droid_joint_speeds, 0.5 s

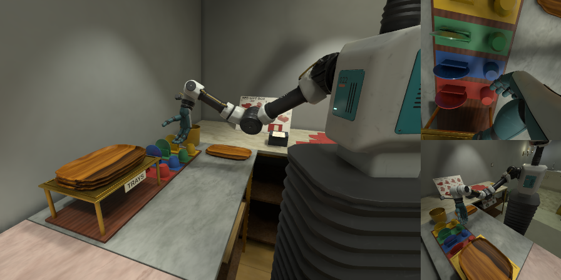R joints 41 34 80 52 -104 139, 603 -393 180, 63 63 -46, -37 -28 -89, 84, tips 15 -3 125, 21 96 126, 4 96 125, -13 97 121, -28 96 107. Torso joints 378. Base. Camera 399 465 445, 2 -95 -32, -100 -2 2

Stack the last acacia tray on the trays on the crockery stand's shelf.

[0.01, -0.01, -0.02, -0.01, 0.00, -0.01, 0.12, 0.000, 0.000, 0.000, 0.000, 0.000, 0.000, 0.000, 0.000, 0.000, 0.000, 0.000, 0.000, 0.000, 0.000, 0.000, 0.000, -0.047, 0.106, -0.587]
